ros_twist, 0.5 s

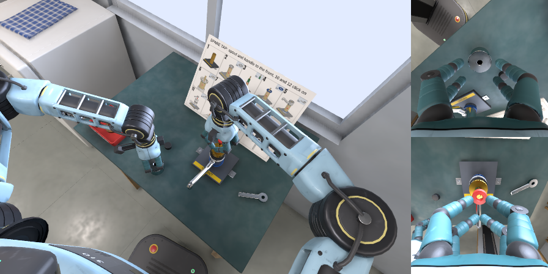R 494 -26 181, 0 -1 -100, -20 -98 1, 19, tips 18 -17 131, 19 18 131, -19 8 128, -19 -7 128. L 392 157 85, -1 0 -100, 74 67 -1, 52, tips 19 34 131, 19 -34 131, -19 -34 131, -19 34 131. Base. Camera 193 -96 757, 46 17 -87, 43 -90 5

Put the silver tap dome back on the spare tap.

right_twist: {linear: {x: 0.000, y: 0.001, z: -0.008}, angular: {x: -0.01, y: 0.00, z: 0.00}}
right_gripper: {position: 0.005}
right_thumb: {thumb_x: 0.000, thumb_y: -0.002, thumb_z: 0.001}
right_index: {index_x: 0.001, index_y: 0.003, index_z: 0.002}
right_middle: {middle_x: 0.000, middle_y: 0.003, middle_z: 0.002}
right_ring: {ring_x: 0.000, ring_y: -0.004, ring_z: 0.002}
left_twist: {linear: {x: 0.000, y: 0.000, z: -0.012}, angular: {x: 0.00, y: 0.00, z: 0.00}}
left_gripper: {position: 0.052}
left_thumb: {thumb_x: 0.000, thumb_y: 0.000, thumb_z: 0.000}
left_index: {index_x: 0.000, index_y: 0.000, index_z: 0.000}
left_middle: {middle_x: 0.000, middle_y: 0.000, middle_z: 0.000}
left_ring: {ring_x: 0.000, ring_y: 0.000, ring_z: 0.000}
cmd_vel: {linear: {x: 0.000, y: 0.000}, angular: {z: 0.000}}
